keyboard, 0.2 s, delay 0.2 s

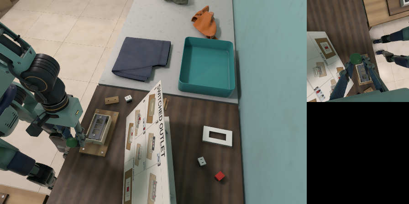R -257 609 259, -3 99 -13, -98 0 18, 31. Base. Camera 1601, -1 83 55, 100 1 0

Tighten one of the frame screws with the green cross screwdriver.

> d3 r4 w18 i2 x11
